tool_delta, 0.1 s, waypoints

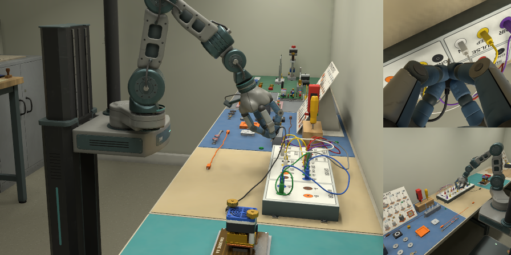R 252 395 1503, 47 88 2, 87 -46 19, 5, tips 0 -6 157, 10 0 158, 0 18 155, -17 0 155. Base. Camera 525, 0 24 97, 100 -1 0

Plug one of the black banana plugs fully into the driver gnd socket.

R483514513497490475495t500520487i471500479m500476486r523500486 B500500500
